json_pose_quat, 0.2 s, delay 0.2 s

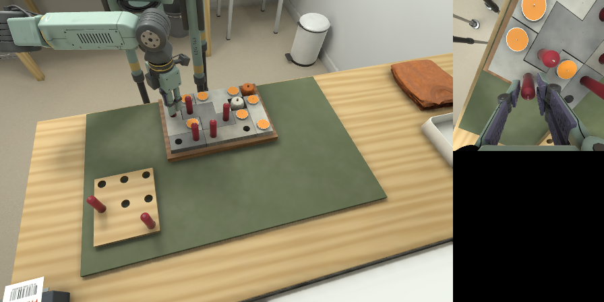R 481 106 106, 0 0 -100, 69 72 0, 28. Base. Camera 1011 282 701, -53 0 -85, -4 100 3
{"arm": {"position": [0.481, 0.106, 0.106], "rotation": [0.001, -0.372, -0.928, 0.001], "gripper": 0.028}, "base": [0.000, 0.000, 0.000]}

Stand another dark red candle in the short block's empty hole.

{"arm": {"position": [0.481, 0.105, 0.140]}}
